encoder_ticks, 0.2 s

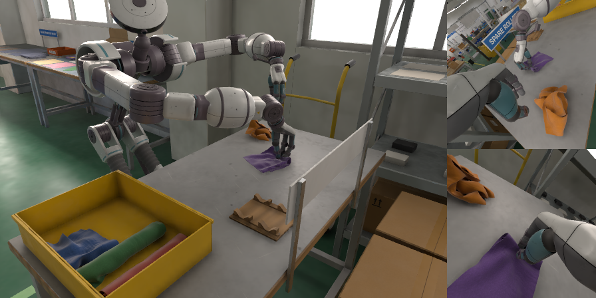R joints 117 16 -95 76 99 -51 -18, 809 153 871, -2 -5 -100, 28 96 -5, 0, tips 20 46 154, 27 66 155, 6 66 155. L joints 147 82 -111 116 100 -57 -8, 636 378 1023, -1 0 -100, -77 64 0, 30, tips 22 -33 153, 30 -83 154, 6 -83 154. Torso joints 384. Base. Camera 1386 -961 1465, -56 71 -42, 78 62 1
3383,2236,966,2911,3170,1473,1838,0,20,46,154,27,66,155,6,66,155,3723,2985,789,3369,3190,1403,1961,30,22,-33,153,30,-83,154,6,-83,154,384,0,0,2048

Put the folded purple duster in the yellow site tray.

3381,2238,966,2914,3168,1477,1838,0,25,78,141,29,46,146,7,55,150,3722,2984,788,3368,3190,1403,1961,30,22,-33,153,30,-83,154,6,-84,154,384,0,0,2048
